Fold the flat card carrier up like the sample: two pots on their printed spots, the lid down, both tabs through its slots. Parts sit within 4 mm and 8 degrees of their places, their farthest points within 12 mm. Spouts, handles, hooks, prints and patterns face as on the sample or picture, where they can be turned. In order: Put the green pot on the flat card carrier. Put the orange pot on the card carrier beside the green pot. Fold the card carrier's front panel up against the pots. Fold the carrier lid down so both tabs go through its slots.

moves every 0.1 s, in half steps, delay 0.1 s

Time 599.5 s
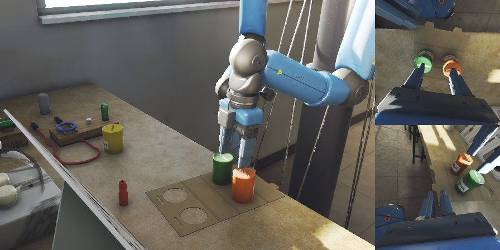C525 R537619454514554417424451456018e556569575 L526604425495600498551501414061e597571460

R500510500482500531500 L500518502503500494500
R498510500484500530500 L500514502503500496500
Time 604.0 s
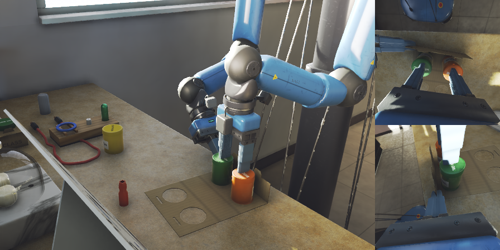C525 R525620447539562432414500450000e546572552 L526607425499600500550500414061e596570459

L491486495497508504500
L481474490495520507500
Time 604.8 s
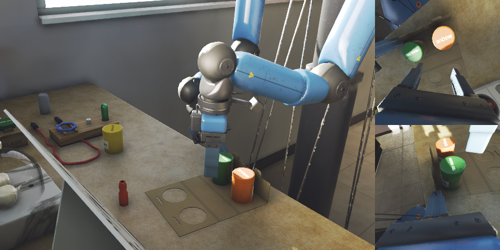C525 R525620447539562432414500450000e546572552 L511604416500600501487501401070e582566452

L446506469507572495500
L448506468509572495500
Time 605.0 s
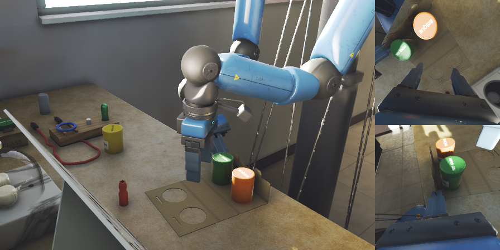C525 R525620447539562432414500450000e546572552 L505604413503600503461504408070e575562448

L448508468511572493500
R500500500 L452512470511568493500
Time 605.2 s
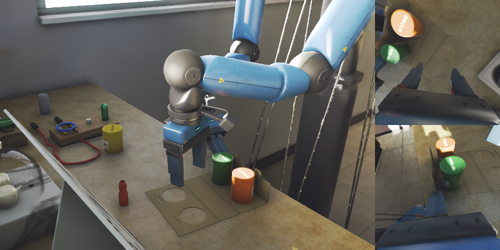C525 R525620447539562432414500450000e546572552 L499605409507600506437509422070e567557444

R500496498502500502500 L463524477507552495500
R500490498506500503500 L476538485506534497500
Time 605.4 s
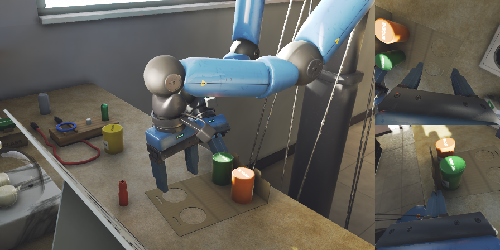C525 R525620447539562432414500450000e546572552 L494607406511599508421514440070e559551440

R502488498509500505500 L491552495
R502488500509500505500 L502556500500504500500
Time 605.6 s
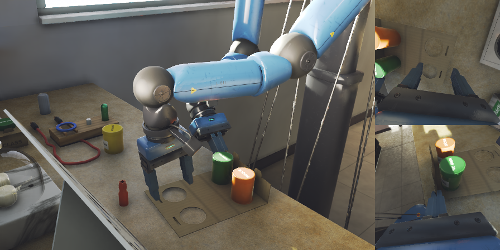C525 R525619447539564434414500450000e546572552 L491612405513599509415516449070e555546437

R502488500507500505500 L504550501
R502488500507500505500 L502536502
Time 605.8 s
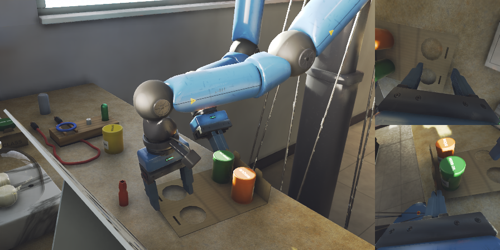C525 R525618447537567436414500450000e546572551 L492618405514599509415516450070e554545437

L504520503
R500498500502500500500 L509506507
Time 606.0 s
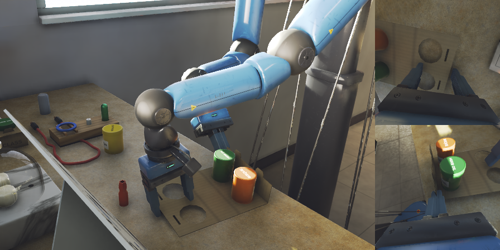C525 R525617446536569437414499450000e546572551 L492621405514599509415516450070e553544436

L511500507
L511498507
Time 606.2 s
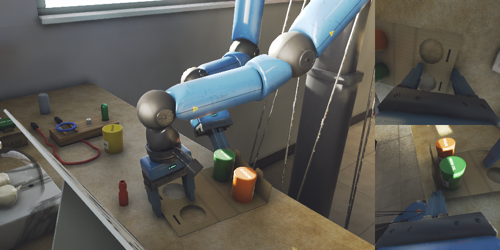C525 R525617446536569437414500450000e546572551 L493622406513599508415516450070e554545437

L509492505498500502500
L507488505498500502500
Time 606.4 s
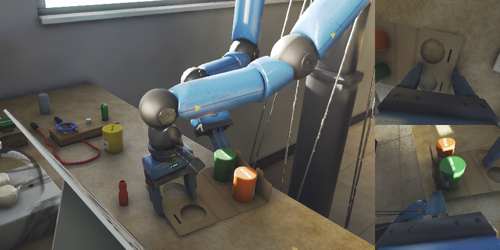C525 R525617447537569437414500449000e546572551 L494621406513599508415515449071e555547438

L507478505499500504500
L507472505497500506500
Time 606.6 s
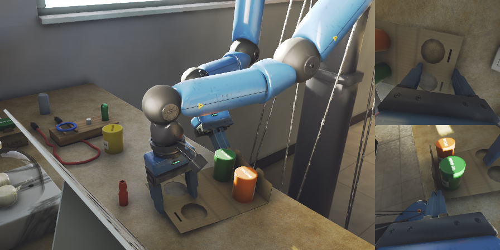C525 R525617447537569438414500449000e546572551 L494619406511599507415513449071e557549439

L511462509493500511500
L514454512492500515500
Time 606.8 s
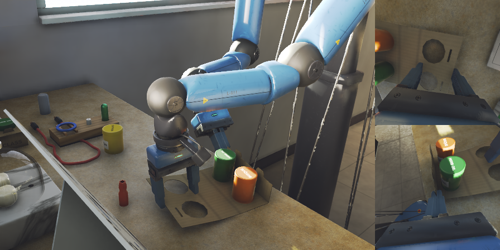C525 R525617447537569438414500449000e546572551 L495616406507600504414509449071e560552440

R498504498498502500500 L520452516490500517500
R496510499494500499500 L525456519488500520500
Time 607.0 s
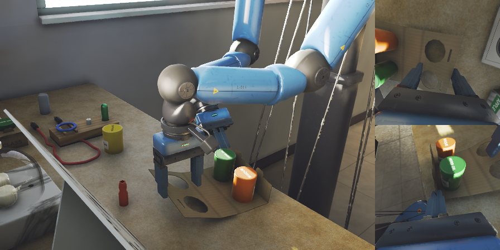C525 R525617447537569437414501450001e546572551 L496610407501600500414501448071e565556443

R496512499492500497500 L529462520487500524500
R498512498494500497500 L531466522485502528500
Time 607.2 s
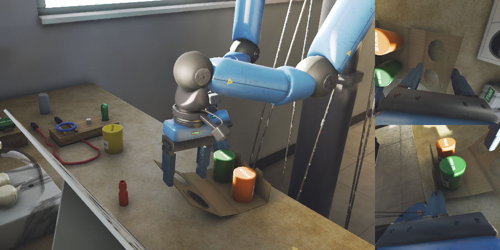C525 R525618447538566435414500450001e546572551 L499606409492600495415491448070e572560447

R498512500494500497500 L535474524484502528500
R498510500494500497500 L540480525484500528500
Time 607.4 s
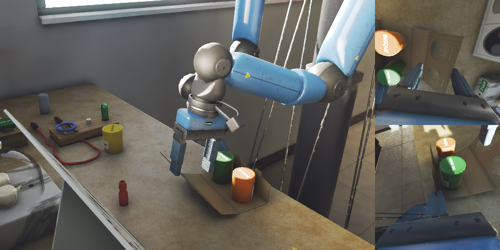C525 R525620447539563433414500450000e546572552 L502602411481598489416478450070e580565451

R500506500 L546482526485500526500
L550484530487500522500
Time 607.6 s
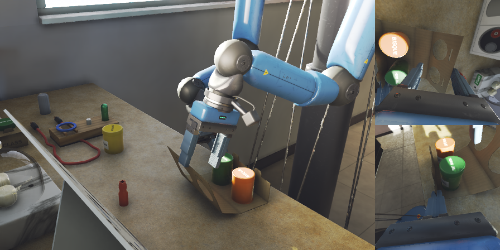C525 R525620447540561432414500449000e546572552 L507600414471594483419466452070e590569456

L555488533490500515500
L557494535495500509500
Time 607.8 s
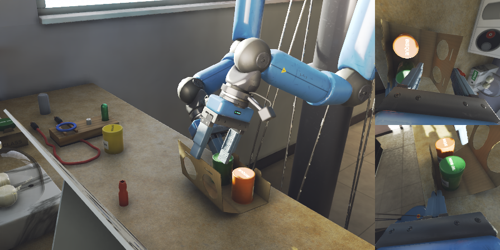C525 R525620447540562432414500449000e546572551 L513598418464591478422458454070e600571461

L557500535500500500500
L555502533505500491500
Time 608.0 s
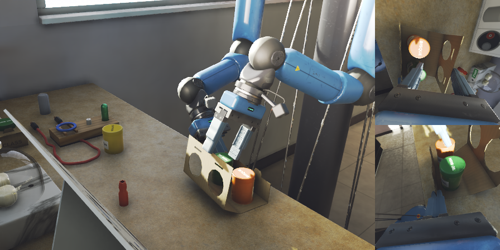C525 R525620447540562432414500449000e546572552 L519598421462590477423456454070e608572465

L552504532512500480500
L548504530517500474500
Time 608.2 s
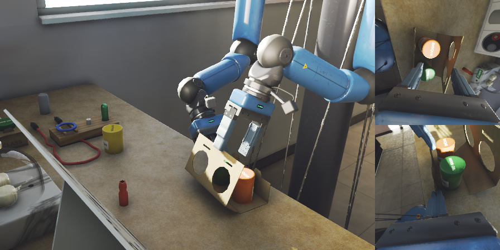C525 R525620447540562432414500450000e546572552 L525598425466592480421460453070e613572468

L544504527518500471500
L539506523518500471500
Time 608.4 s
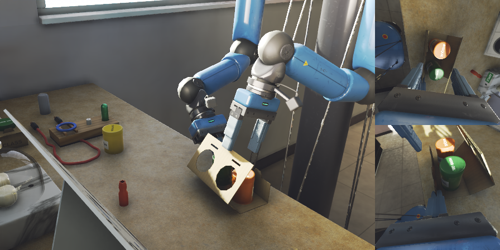C525 R525620447540562432414500450000e546572552 L530598428475596486418472451070e613572467

L524504515512500480500
L509500505
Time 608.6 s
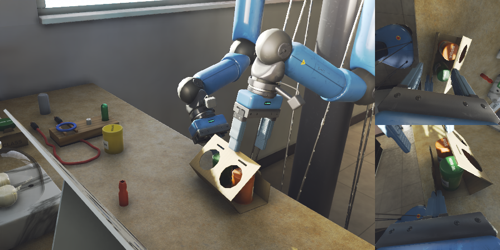C525 R525620447540562432414500449000e546572552 L534599430485598492416483449070e611572466

hold
hold
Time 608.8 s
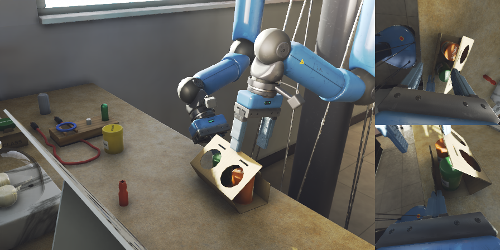C525 R525620447540562432414500449000e546572552 L535599431486599492415484449070e610572466

L509506505
L517512510
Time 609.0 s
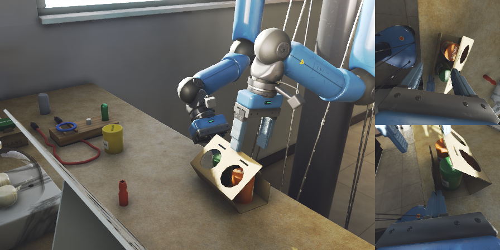C525 R525620447540562432414500449000e546572552 L535599431486599492415484449070e610572466

L520514512
L520514512
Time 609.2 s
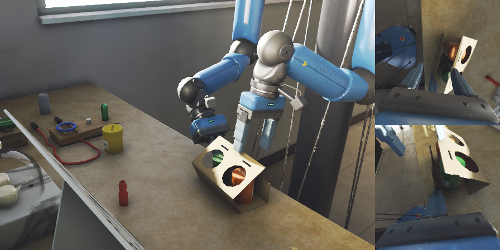C525 R525620447540562432414500449000e546572552 L537601432486599492415484449070e612572467

L522514513
L520512512
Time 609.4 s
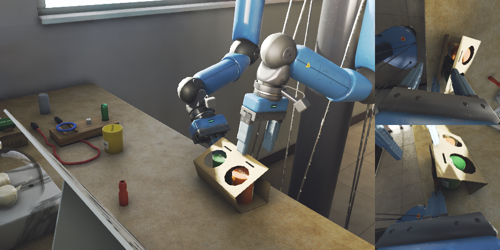C525 R525620447540562432414500449000e546572552 L540602434486599492415484449070e615572468

L520512512
L518512512
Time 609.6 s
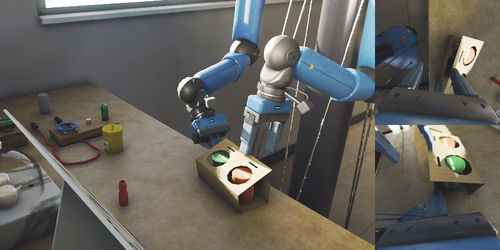C525 R525620447540562432414500449000e546572552 L542603435486599492415484449070e618572470

L511506507
hold
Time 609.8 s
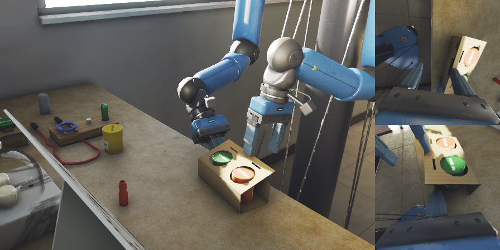C525 R525620447540562432414500449000e546572552 L544605436486599492415484449070e621571471

hold
hold
L500504500
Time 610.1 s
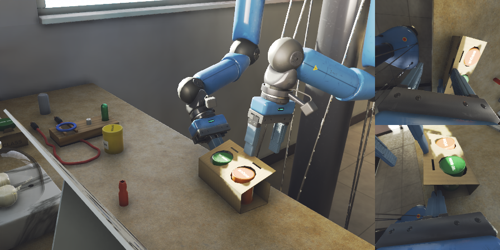C525 R525620447540562432414500449000e546572552 L544605436486599492415484449070e621571471

L502508502
L504510503
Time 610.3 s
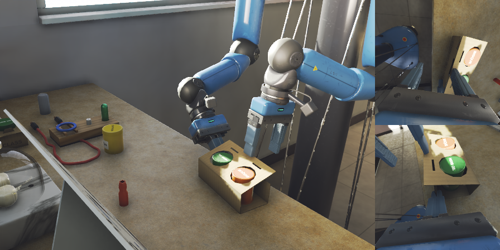C525 R525620447540562432414500449000e546572552 L544605436486599492415484449070e621571471

L504510503
L504508503
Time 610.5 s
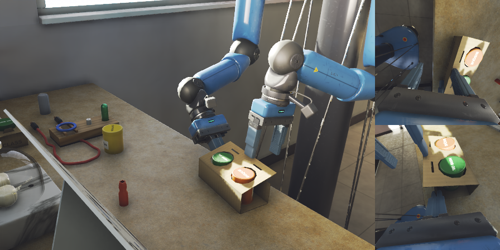C525 R525620447540562432414500449000e546572552 L544606437487599492415484449070e622571472

L504508503
L502510502
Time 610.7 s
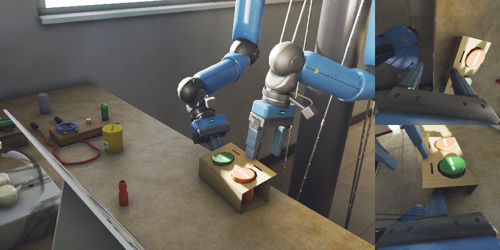C525 R525620447540562432414500449000e546572552 L545607437486599492415484449070e623571472

L500510500
L498506500
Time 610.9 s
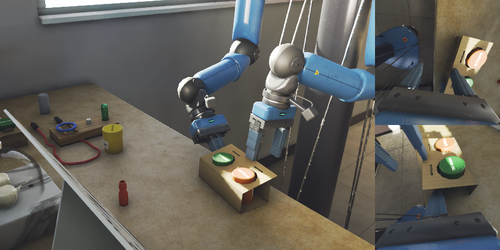C525 R525620447540562432414500450000e546572552 L545608437487599492415484449070e624571472

L498504500
L500508500
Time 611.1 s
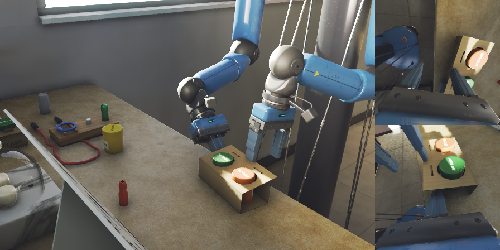C525 R525620447540562432414500450000e546572552 L545609437486599492415484449070e624571472

L500510500
L502510500
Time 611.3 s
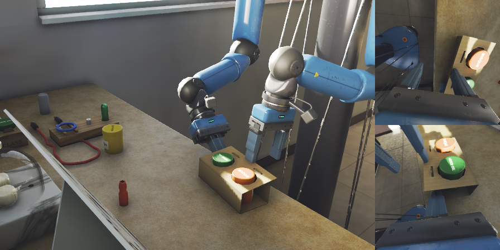C525 R525620447540562432414500450000e546572552 L545610437486599492415484449070e624571472

L500510500
L500512500
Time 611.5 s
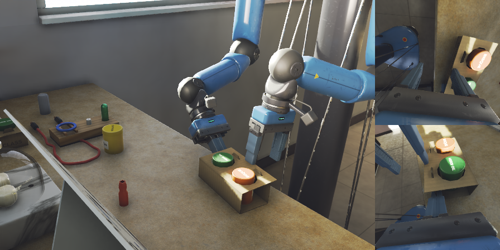C525 R525620447540562432414500450000e546572552 L545611437487599492415484449070e624571472

L500510500
L500508500
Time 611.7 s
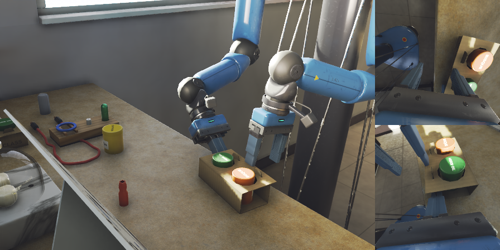C525 R525620447540562432414500450000e546572552 L545612437486599492415484449070e625571473

hold
hold
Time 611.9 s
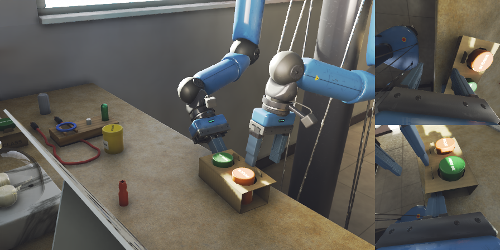C525 R525620447540562432414500450000e546572552 L545612437486599492415484449070e625571473

R500502500500500500512 L500482500
L500456498
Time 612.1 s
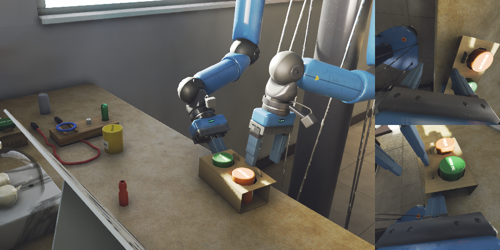C525 R525620447540562432414500450000e546572552 L545612437486599492415484449070e625571473

L499438490
L501436478500500500500
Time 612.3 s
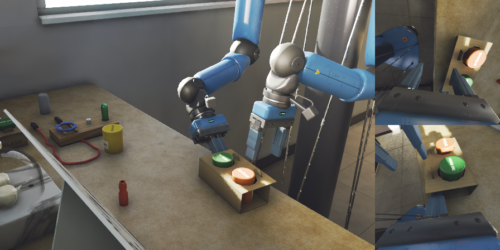C525 R525621447540562432414500450008e546572552 L545606437486599492415484449070e624571472

L501434458497500506500
R498496502 L498432438492500513500
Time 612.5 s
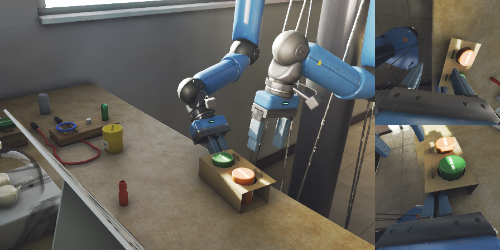C525 R525621447540562432414500450013e546572552 L545599433485599492415483449070e621571471

R492484517 L499432428486500518500
R482472533500500500540 L498430424482500520500
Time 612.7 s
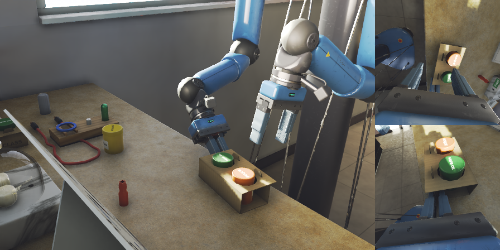C525 R524620448540562432414500450013e546572552 L545591426479597488417476450070e618572471

R475462540500500500540 L498428424480500519500
R471456542500500500540 L497432430480498517500
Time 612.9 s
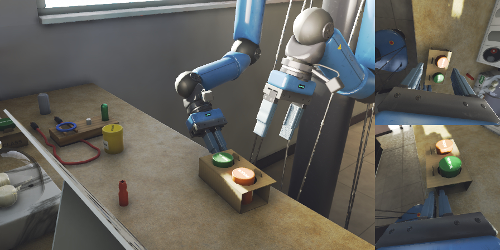C525 R522617452539562432414500450013e548572554 L545583417472594482419466452070e615572470

R465446543500500498540 L499458458487498510500
R459436544500500498538 L500488486494500503500
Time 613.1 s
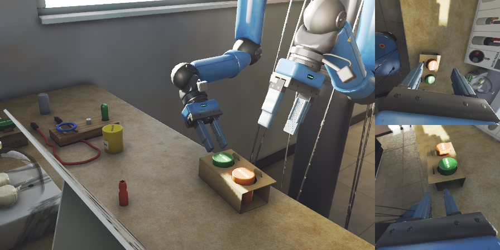C525 R518611456539562432414500450039e549572555 L545577411467591475421459454070e612572467

R458432546
R456430546
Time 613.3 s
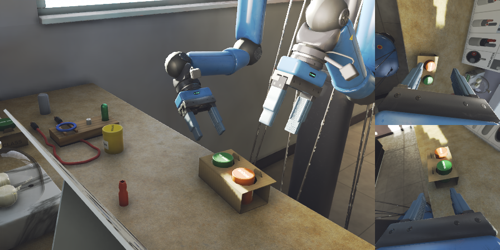C525 R514604461540561432413500450068e549572555 L545576410466591474421458455070e611572467

R456428546
R459434544
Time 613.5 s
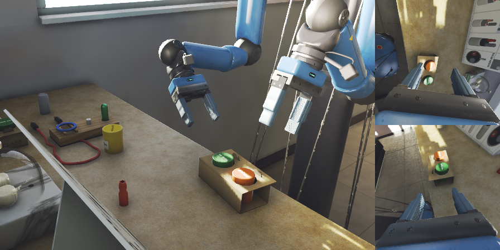C525 R509596467540561432413500450070e549572555 L545576410466591474421458455070e612572467

R473458526
R491486507
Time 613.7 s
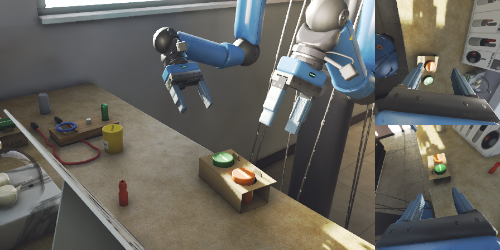C525 R505590471540561432413500450070e547572554 L545576410466591474421458455070e612572467

hold
L500498500
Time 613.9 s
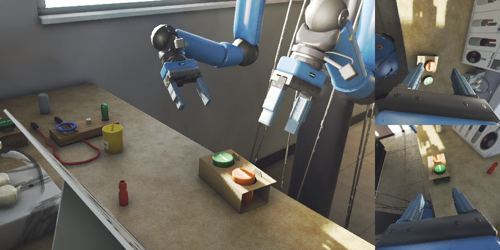C525 R504589471540561432414500450070e547572553 L544576410466591474421458455070e612572467

hold
hold
